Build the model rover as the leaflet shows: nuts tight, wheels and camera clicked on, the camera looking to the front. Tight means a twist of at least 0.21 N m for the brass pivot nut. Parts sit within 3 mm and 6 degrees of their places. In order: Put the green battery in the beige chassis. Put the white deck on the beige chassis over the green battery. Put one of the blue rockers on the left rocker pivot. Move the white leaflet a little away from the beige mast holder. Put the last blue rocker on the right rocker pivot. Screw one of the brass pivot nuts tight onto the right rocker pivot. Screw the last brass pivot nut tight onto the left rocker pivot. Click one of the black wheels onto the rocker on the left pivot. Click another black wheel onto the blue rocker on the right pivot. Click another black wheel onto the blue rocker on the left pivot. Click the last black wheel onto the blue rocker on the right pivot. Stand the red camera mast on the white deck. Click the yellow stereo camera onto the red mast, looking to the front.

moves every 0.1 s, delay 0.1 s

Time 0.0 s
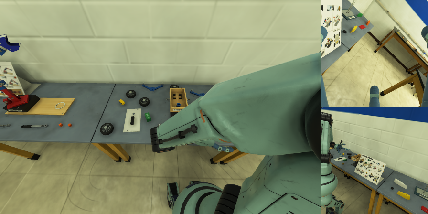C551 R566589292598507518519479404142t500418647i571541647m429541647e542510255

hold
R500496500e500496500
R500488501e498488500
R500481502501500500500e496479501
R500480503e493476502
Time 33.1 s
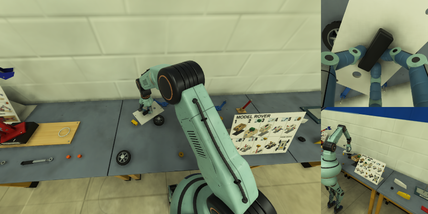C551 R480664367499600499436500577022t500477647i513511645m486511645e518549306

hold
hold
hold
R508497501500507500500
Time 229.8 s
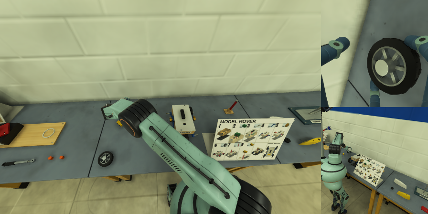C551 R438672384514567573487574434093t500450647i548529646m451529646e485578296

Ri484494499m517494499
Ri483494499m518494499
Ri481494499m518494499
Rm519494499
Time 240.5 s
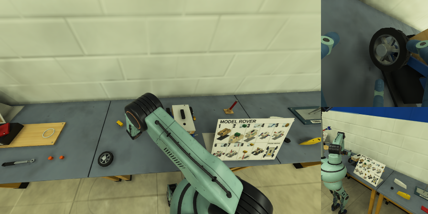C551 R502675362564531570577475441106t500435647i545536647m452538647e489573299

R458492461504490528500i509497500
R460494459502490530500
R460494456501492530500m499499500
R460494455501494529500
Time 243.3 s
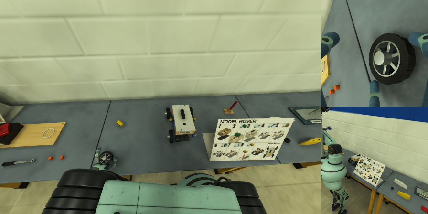C551 R416682289473553580518584449113t500435647i555532647m444532647e467567243

R499503505
hold
R500500500
hold
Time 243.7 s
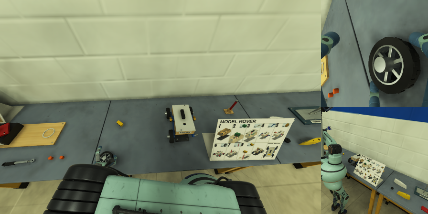C551 R415683292473553580518584449113t500435647i555532647m444532647e467569245

Rt500507500i496498500m505497500
Rt500513500i491495500m510494500
R500501500i491495500m510494500
R500502500t500507500i491495500m504498500
Rt500503500i502501500m500501500
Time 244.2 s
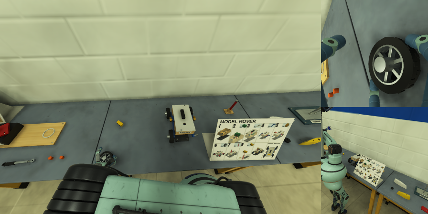C551 R415684292473553580518584449096t500446647i550529647m450528647e467569245

Rt500493500i497499500m504499500
R499499500t500503500i485492499m517492499
Rt500515499i470484495m531484495
R500497500t500527496i460479489m540479489
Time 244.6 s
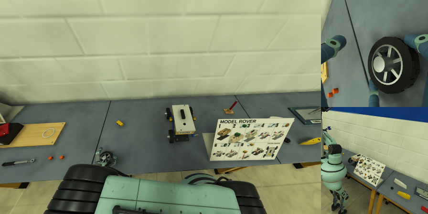C551 R415684292473554580518584449092t500447647i550525647m452525646e467569245

R501493500t500519496i462483490m537483490
R501488500t500489501i494507500m503505500
R500482500i493511501m503510501
R500478500i492512500m504511501
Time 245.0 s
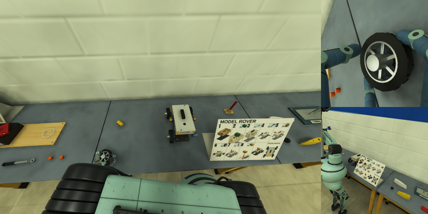C551 R415681292473553580518585449074t500466644i549515646m452515646e468567245

R500479500m507506500
R500482500i491502500m510504500
R500489500i490500500m511503500
Ri488499500m512501500
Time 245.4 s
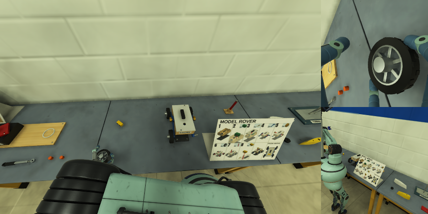C551 R415672292473554580518584449093t500450647i549529646m450528646e471559245

Ri487497500m513499500
Ri486496500m514497500
Ri485496499m515495499
Ri484495499m516494499
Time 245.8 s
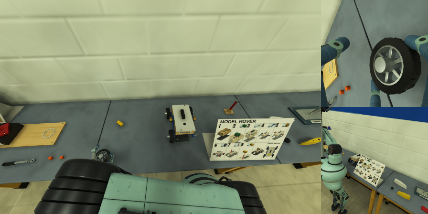C551 R415671292473553580518585450093t500450647i549529647m451531647e471559245

Ri483494499m517493499
Ri482494499
Ri481494498m518493499
Ri480494498m519493499
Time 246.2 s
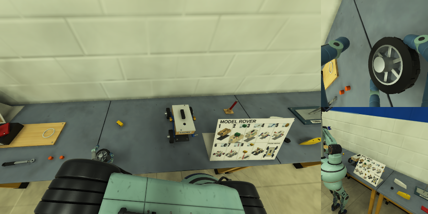C551 R415671292473553580518585450092t500450647i549527647m451528646e471559245

Ri479494498m521493498
Ri479495498m522494498
R501499500i478495498m523495498
R503491507500502500500i477495498
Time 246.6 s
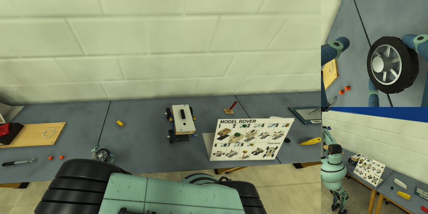C551 R415671292473553580518585450090t500450647i548526646m452526646e471559245

R507482517500506500500i476495497m524495497
R514478530499512500500i475495497m525495497
R520478541498516500500i474495497m526494497
R525479548498519500500i473495497m527494497
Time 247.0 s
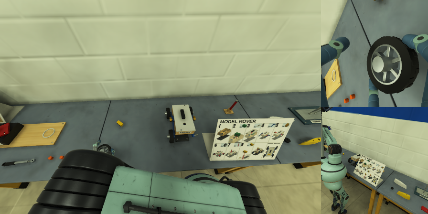C551 R419665299480554582513584448090t500450647i548526646m452525646e474554249

R530480551497521500500i472495496m528494496
R534482550497522500500i471495496
R537483550496523501500i470494496m529494496
R538484547495523501500i469494495m530494495
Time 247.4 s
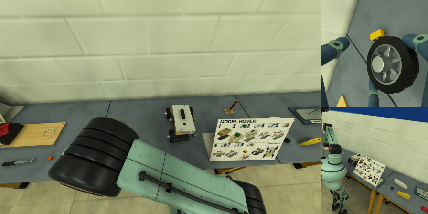C551 R434656323508558581493582442090t500450647i548526646m452525646e481548264

R541484546495524501500m531494495
R543484544495524502500i468494495
R545483543494524502500i467494495m532494495
R547483541494524502500i466494494m533494494
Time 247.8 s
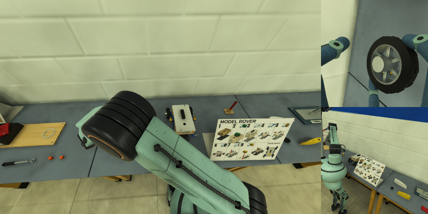C551 R453649343533565569470576443090t500450647i548525646m452525646e490545276

R547482538494523503500m534494494
R547482535494523504500i465494494m535494494
R547482533494522504500i464494493m535494493
R546481531494521505500i463494493m536494493
